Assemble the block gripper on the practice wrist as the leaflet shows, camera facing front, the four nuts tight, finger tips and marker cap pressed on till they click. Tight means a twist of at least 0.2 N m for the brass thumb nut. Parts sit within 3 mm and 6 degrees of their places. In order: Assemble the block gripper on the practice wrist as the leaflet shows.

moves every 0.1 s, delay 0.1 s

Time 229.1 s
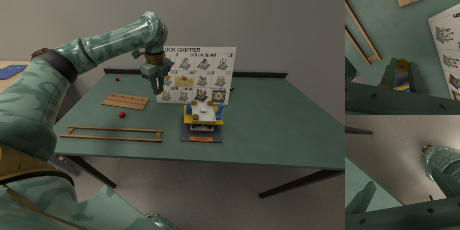C545 R610567247500600500448500415110e629535181 L491574352499600500556500583023e426533330 E529546

L549495477499471500500
L550496477500470499500
L550497478500470499500
L550498477500471499500
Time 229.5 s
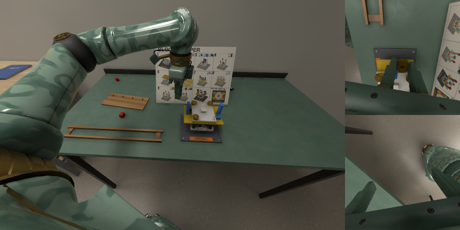C545 R610567247500600500448500415110e629535181 L512572342499600500516500599023e444525331 E529546

L550499477500471499500
L549500477500470499500
L547502478500471499500
L541503482501471499500
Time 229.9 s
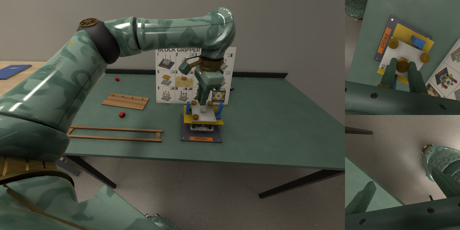C545 R610567247500600500448500415110e629535181 L531572334499600499478500597023e459521329 E529546

L530505487501473499500
L516511493500483499500
L505517497
L500512500500499499500
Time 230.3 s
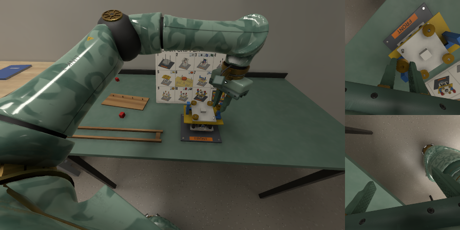C545 R610567247500600500448500415110e629535181 L544576328499600500444499583023e472519326 E529546

L499504500
hold
hold
hold
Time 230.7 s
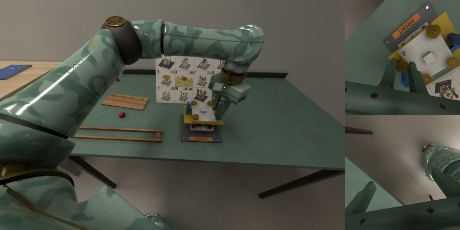C545 R610567247500600500448500415110e629535181 L544579328500600500444500583023e472520326 E529546

hold
L499499500
hold
L499500500
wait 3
L495505496
